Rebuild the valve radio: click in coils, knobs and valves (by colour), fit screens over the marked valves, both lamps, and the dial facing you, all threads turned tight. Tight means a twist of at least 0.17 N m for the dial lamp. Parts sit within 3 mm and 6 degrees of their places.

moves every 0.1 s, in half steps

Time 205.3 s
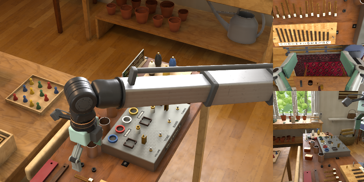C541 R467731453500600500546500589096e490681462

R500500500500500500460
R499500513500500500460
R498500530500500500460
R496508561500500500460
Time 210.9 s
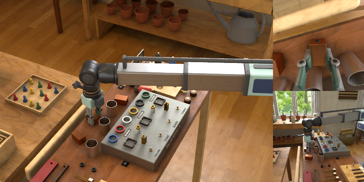C541 R459796558500600500565500576029e484738555

R500428500
R500410500
R500398500
R500392500
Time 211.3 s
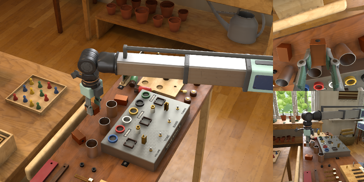C541 R459781558500600500565500576029e484727555

R499390496500498500500
R495396489500492500500
R486426464500474500500
R475462438500454500500
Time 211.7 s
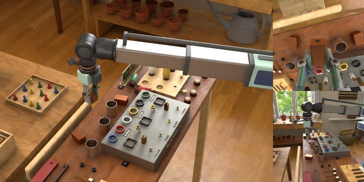C541 R458766555500600500560500580029e483712553

R472498427500436500500
R473518431500428500500
R478528444500426500500
R480530450500426500500
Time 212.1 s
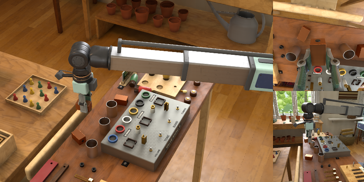C541 R454768544500600500524500597029e479713544

R481530455500428500500
R482528457500426500500
R484526459500426500500
R484526459500426500500
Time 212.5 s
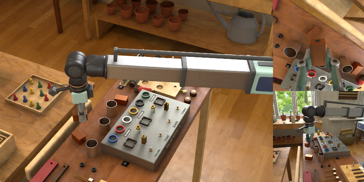C541 R451773537500600500483500599029e476717537

R485526461500426500500
R485528461500426500500
R485528461500426500500
R483528459500426500500
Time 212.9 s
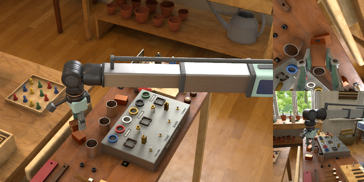C541 R448777530500600500445500583029e474721531

R483530459500426500500
R482532457498426501500
R483538453498426501500
R482542451500428500500
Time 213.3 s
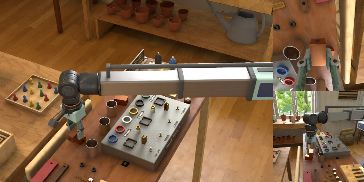C541 R446783523500600500416500554029e471726526

R479552448500432500500
R479560448500440500500
R483564459500456500500
R491558474500474500500
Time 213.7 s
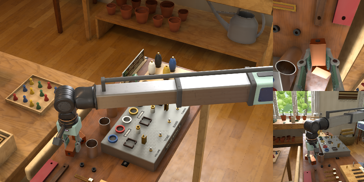C541 R442792516500600500403500525029e467734518

R495540489
R498526494
hold
hold
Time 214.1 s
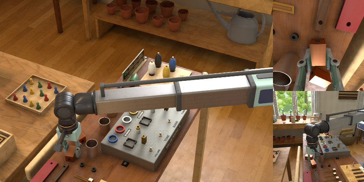C541 R442797515500600500402500522029e467739517

hold
R500500500500500500510
hold
hold
hold
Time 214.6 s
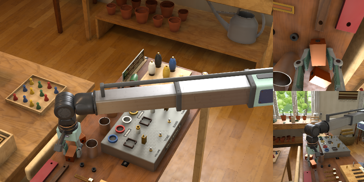C541 R442797515500600500402500522039e467739517

R500498500
R500482500
R500462500502500499500
R500444500513498496500
R500438500529498494500
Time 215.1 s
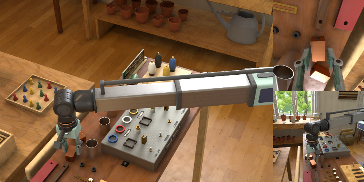C541 R442792515500600502402500522039e467735516

R499446498547500489500
R499456496561500487500
R498470492569500485500
R496480487570500485500
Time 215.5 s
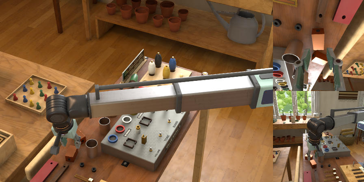C541 R442784514507595530402500521039e463730501

R495488481569500485500
R495496481563500487500
R495506481551500488500
R498514484539500491500
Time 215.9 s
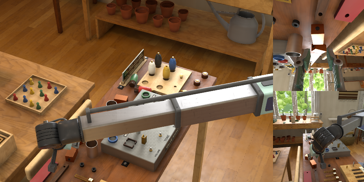C541 R441783511513578561402500521039e458738482

hold
hold
R500502500504500499500
R500502500
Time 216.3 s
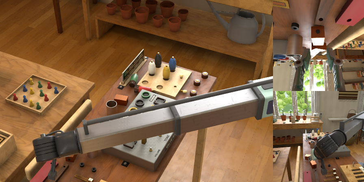C541 R441785510515571569402500521039e457743477

hold
hold
R500524500
R500546500500502500500
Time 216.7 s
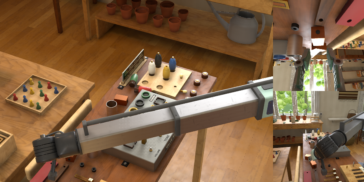C541 R441785510515571569402500521039e457743477

R500562500
R500560500
R500542500
R500526500
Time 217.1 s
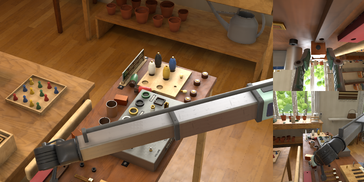C541 R441795510516571569403500522039e456752477

R498512501
hold
hold
R500500500500500500461
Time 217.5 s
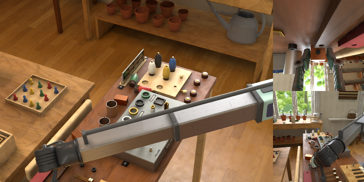C541 R441796510516571569402500522039e456753477

hold
hold
hold
hold
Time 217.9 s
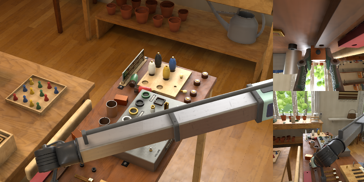C541 R441796510516571569402500522029e456753477

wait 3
R500482500501500502500
R502460501499502504500
R512428505500506515500
R526408512497514526500
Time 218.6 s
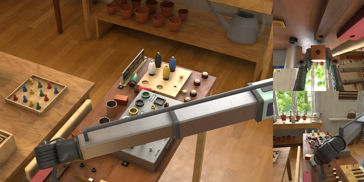C541 R441791510515571569403498523029e457748477

R546406523495522543500
R562414531493530556500
R574438536491536565500
R576458535488538568500
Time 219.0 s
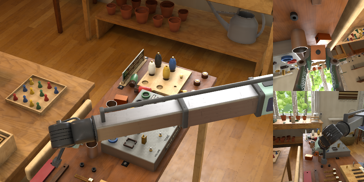C541 R450777514504576565411473537029e472733484

R576476533486540568500
R574486534483540567500
R571494532481542565500
R567498533478542564500
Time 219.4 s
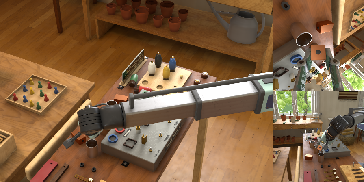C541 R462774520488580559437448558029e493728492

R565498532474542563500
R565498532472542564500
R566498529469540562500
R567496531469542560500
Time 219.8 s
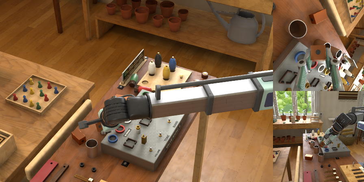C541 R472774525472581551474442577029e513728501

R569496531466542559500
R569496533464542558500
R574496534462540556500
R578496536459540555500
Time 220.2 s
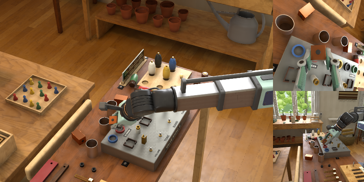C541 R483773530457579544510456589029e533728510

R586498541455538554500
R595498544454538552500
R600500547458532545500
R600502547466526536500
